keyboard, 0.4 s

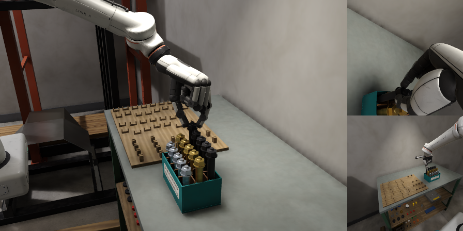R 42 377 829, 1 97 -24, 98 -6 -21, 6, tips 21 48 176, 22 88 178, 10 64 89, -15 62 79, -32 60 72. Base. Camera 553, -1 40 92, 100 3 0

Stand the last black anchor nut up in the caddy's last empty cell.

> a1 f14 x6
